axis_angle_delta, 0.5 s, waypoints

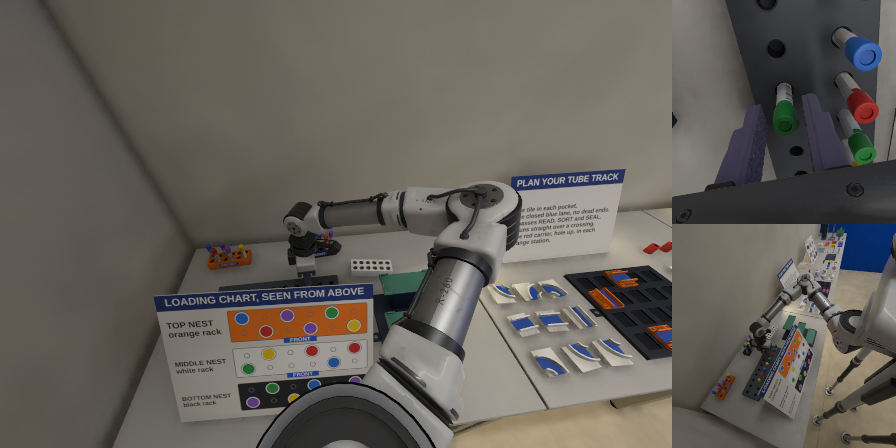R 658 132 878, -1 2 -100, -97 -26 1, 28. Base. Camera 253 8 1465, 74 7 -67, 9 -100 0

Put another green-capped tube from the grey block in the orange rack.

position: 0.0 0.0 0.2; gripper: 1.1
base: 0.0 0.0 0.0
